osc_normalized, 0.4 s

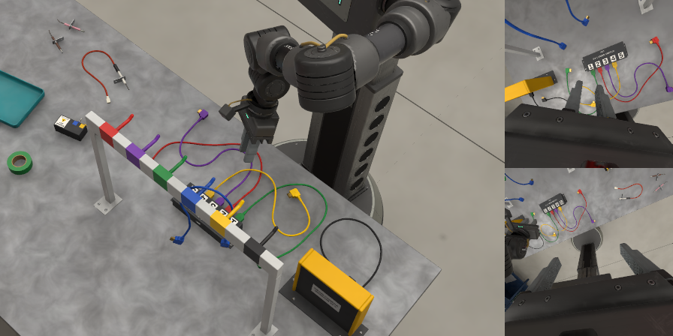R 368 -120 603, 0 0 -100, 0 -100 0, 110. L 454 157 279, 31 9 -95, -38 -90 -21, 24. Camera 1079 838 1668, -37 -39 -84, -77 63 5

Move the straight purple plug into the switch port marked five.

[0.000, 0.000, 0.000, 0.000, 0.000, 0.000, -1.00, 0.028, -0.162, -0.451, -0.148, 0.013, 0.409, 0.56]
